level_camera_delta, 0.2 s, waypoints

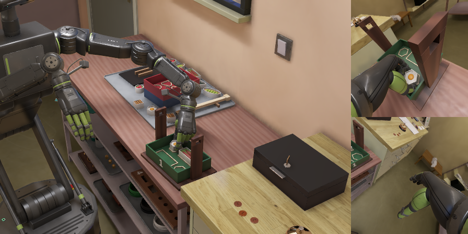R -308 834 1252, 0 100 0, 65 0 -76, 96, tips 15 -12 123, 21 106 124, 4 106 125, -13 107 122, -28 104 102. L 6 1058 1476, -28 96 -3, -11 0 99, 28, tips 14 -17 124, 15 -76 125, 6 -45 64, -10 -42 56, -22 -41 52. Base. Camera 1108, 0 54 84, 100 0 0

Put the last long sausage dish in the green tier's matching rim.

R500500500500500500500 L500488500500500499501t500502500i500501500m500501499r500500500l500500500 B500500500
